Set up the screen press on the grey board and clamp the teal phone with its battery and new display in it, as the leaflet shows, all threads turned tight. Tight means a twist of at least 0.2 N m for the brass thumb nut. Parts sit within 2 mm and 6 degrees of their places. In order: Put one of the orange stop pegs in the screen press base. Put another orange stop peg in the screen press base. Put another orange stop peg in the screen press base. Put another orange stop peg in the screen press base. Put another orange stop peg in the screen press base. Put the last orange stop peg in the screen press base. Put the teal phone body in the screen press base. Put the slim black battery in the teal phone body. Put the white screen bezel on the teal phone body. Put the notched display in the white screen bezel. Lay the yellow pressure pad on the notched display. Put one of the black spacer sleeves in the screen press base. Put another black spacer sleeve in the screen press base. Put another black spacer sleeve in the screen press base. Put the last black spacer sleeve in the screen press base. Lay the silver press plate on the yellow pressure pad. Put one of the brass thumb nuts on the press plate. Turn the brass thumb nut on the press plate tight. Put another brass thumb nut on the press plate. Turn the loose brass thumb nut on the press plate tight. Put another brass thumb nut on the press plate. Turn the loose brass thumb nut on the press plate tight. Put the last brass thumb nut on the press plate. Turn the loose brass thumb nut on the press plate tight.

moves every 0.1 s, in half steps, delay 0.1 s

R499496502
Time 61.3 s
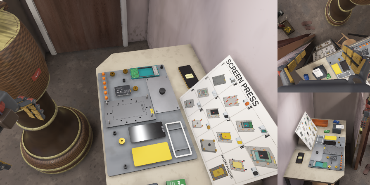C555 R419627295500600500525500597132e376481353

B503500500
B511500500
B520500500
B526500500
B526500500
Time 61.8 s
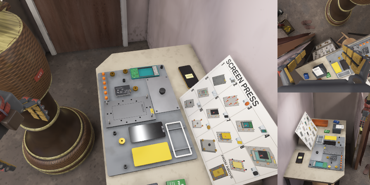C555 R426627294500600500525500597132e383482351

B520500500
B511500500
hold
hold
hold
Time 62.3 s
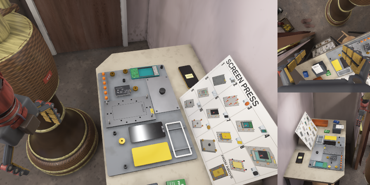C555 R431626293500600500525500597132e387481351

hold
hold
hold
hold
hold
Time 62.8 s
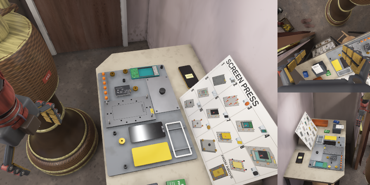C555 R432627292500600500525500597132e388481350

R507496521500494500500
R521498542500488500500
R536498567500486500500
R544496584500488500500
R549496593500488500500
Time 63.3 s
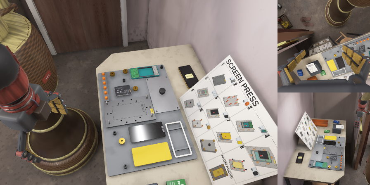C555 R438627305499600500516500599132e391480356

R549496595500486498500
R549496595501486498500
R549496595501486498500
R549498595502486500500
R551496594502486500500
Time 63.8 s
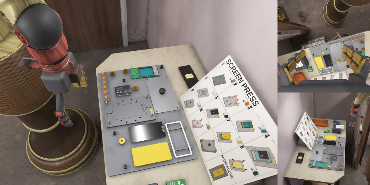C555 R452627329500600499504501600132e395478368

R551496594502486500500
R551496594501486498500
R548498589501486498500
R544496582504488499500
R536496567504488499500
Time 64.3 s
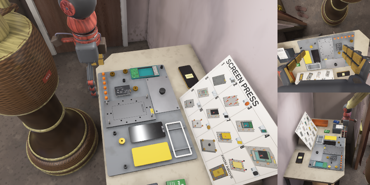C555 R465627353499600499492501600132e400478378

R527496551503486497500
R517498533501486498500
R509498520502488500500
R502496508502492500500
R500496502
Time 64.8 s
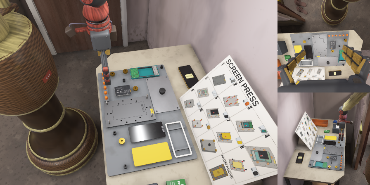C555 R469627362500600499481501598132e403479381

hold
R498498499
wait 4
R498496499
R495494497
hold
hold
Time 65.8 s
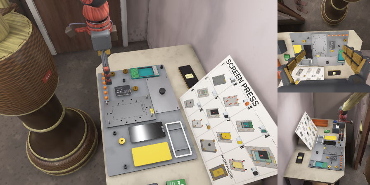C555 R469626362500600500481500598132e402478381

hold
hold
R498504499e508510498
R498516499e508522498
R496530499e508536498
R498540499e510544498
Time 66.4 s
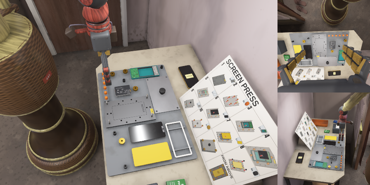C555 R469629362500600500481500598132e403482381

R498546499e514548497
R498544499e512546497
R498538499e508544498
R498534500e506542499
R496534501e506542499
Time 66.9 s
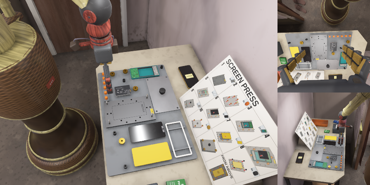C555 R469641362500600500481500598132e403493381

R496534499e506542499
R498536499e508542498
R500536498e508542498
R498536499e508542498
R498532499e506540499
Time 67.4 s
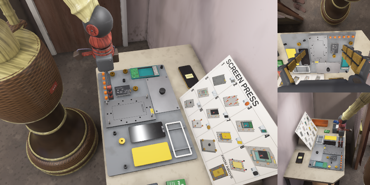C555 R469651362500600500481500598132e404503381

R498530499e504538499
R498532499e506540499
R498534499e506540499
R498532500e506540499
R498526500e502536500
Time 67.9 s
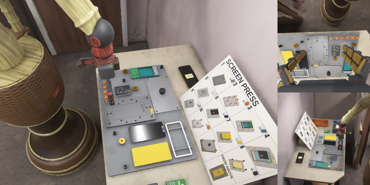C555 R469661362500600500481500598132e403513381

R498514499e498528500
hold
hold
hold
hold
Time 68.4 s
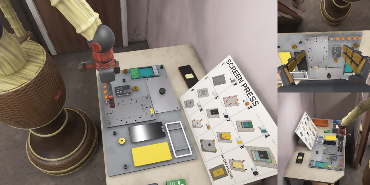C555 R469663362500600500481500598132e402516381

hold
R490500511500520500460
R485502522500538500460
R483502529500546500460
R480502528500548500500
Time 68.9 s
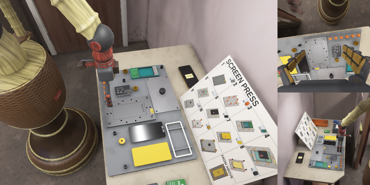C555 R468664365500600499499501600131e401515383

R480504528502548500460
R482504527502546500460
R482504527502546500460
R482504527500548500460
R482506527500548500460
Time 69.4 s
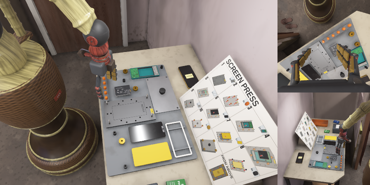C555 R463666373500600500542500591092e399515386

R484510525502548500460
R485516520502546500460
R487522516502546500460
R491526513500548500460
R494528508500548500466
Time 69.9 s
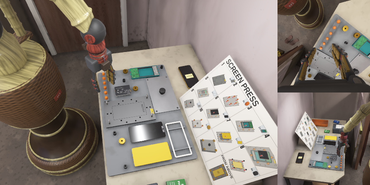C555 R460671378500600500576500564053e401516388

R495528503502548500500
R496530501502546500500
R496524499500546500500
R498518499500544498500
R498508499500528498500
